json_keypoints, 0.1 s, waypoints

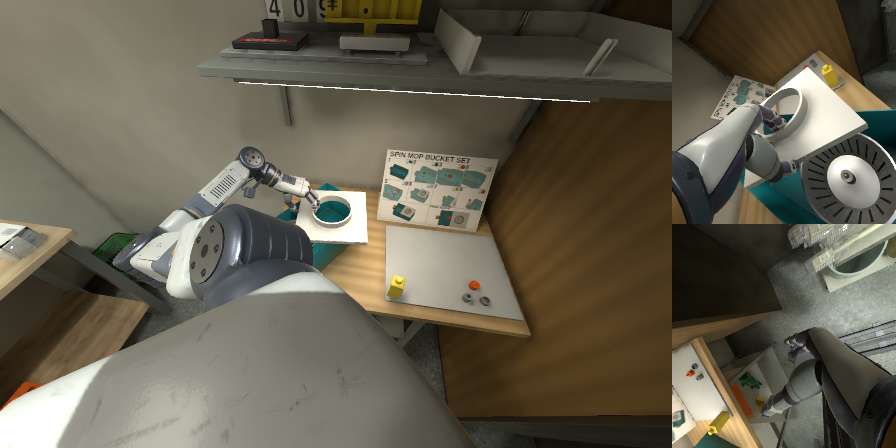R 304 -328 214, 33 86 -40, 19 -47 -86, 96, tips 15 -12 123, 21 106 124, 4 106 125, -13 107 122, -28 104 102. L 243 580 220, 19 -10 -98, -84 49 -21, 46, tips 15 -16 124, 24 -76 126, 7 -76 125, -10 -43 56, -22 -42 51. Base. Head 62 49. Camera 87 69 752, 31 58 -76, 88 -47 0
{"right": {"points": [265.1, -430.4, 261.8, 293.2, -300.1, 263.7, 315.5, -355.1, 164.1], "thumb": [15.0, -11.9, 123.1], "index": [21.1, 105.6, 124.2], "middle": [4.0, 106.2, 125.3], "ring": [-12.5, 106.7, 121.6], "little": [-28.1, 104.4, 102.2]}, "left": {"points": [220.2, 591.5, 336.7, 215.4, 595.7, 212.5, 270.6, 563.3, 226.6], "thumb": [14.8, -15.5, 124.4], "index": [23.7, -76.0, 125.5], "middle": [7.3, -76.3, 125.3], "ring": [-10.4, -43.1, 55.8], "little": [-22.2, -42.1, 50.8]}, "base": [0.0, 0.0, 0.000], "head": [1.082, 0.857]}

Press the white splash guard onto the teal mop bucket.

{"right": {"points": [265.5, -430.4, 261.4, 293.6, -300.2, 263.3, 316.0, -355.2, 163.7]}, "left": {"points": [207.0, 611.7, 337.7, 207.8, 611.9, 215.0, 245.9, 579.0, 226.0], "thumb": [20.3, -62.4, 107.5], "index": [21.6, -51.8, 119.0], "middle": [5.6, -53.0, 117.1], "ring": [-9.8, -41.9, 56.4], "little": [-21.8, -42.1, 50.7]}, "base": [0.0, 0.1, 0.000], "head": [1.069, 0.857]}
